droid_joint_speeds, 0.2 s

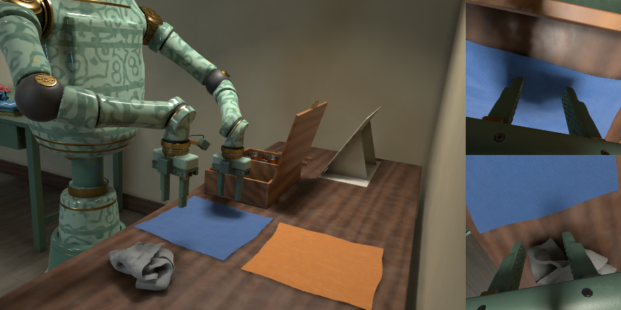R joints 58 29 -81 93 91 -101 14, 421 -127 126, -1 -1 -100, 99 -16 0, 48. L joints 55 27 -85 79 84 -85 -12, 442 144 56, 0 -2 -100, 100 -4 1, 50. Torso joints 481. Base. Camera 944 -900 516, -41 87 -28, 89 45 7

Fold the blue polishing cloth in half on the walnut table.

[-0.18, -0.34, -0.04, -0.53, -0.32, 0.26, -0.62, 0.57, -0.08, -0.06, 0.00, -0.17, -0.09, 0.14, -0.13, 0.54, 0.000, 0.000, 0.000, 0.00]
